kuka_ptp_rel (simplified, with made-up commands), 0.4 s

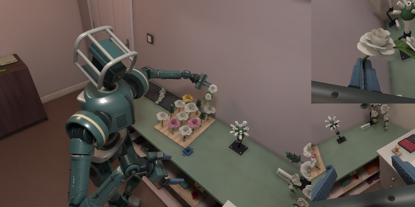R joints 24 48 -4 136 69 -75 6, 439 -176 412, 63 59 -51, 68 -73 0, 110. L joints -39 62 46 99 -83 24 93, 469 587 363, 97 0 -25, -22 -52 -83, 4. Torso joints 484. Base. Camera 555 -680 1147, -30 73 -61, 92 39 2

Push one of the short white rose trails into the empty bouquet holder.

L: PTP_REL {A1 10.97, A2 0.56, A3 -13.72, A4 1.57, A5 6.25, A6 -4.37, A7 -14.81}
L: GRIP(0.4)
SET_base({forward 0.3, left -0.1, turn_left 0.00})
